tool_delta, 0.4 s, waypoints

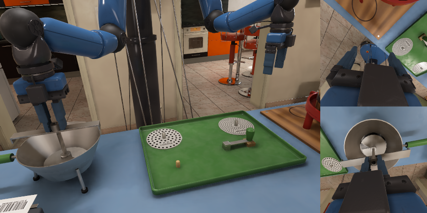R -276 236 429, 0 100 0, -98 0 -20, 23. L 402 212 721, 0 100 0, -73 0 -68, 94. Base. Camera 393, -3 43 90, 100 7 0

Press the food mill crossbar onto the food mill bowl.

R500500505500500500477 L500500500 B500500500
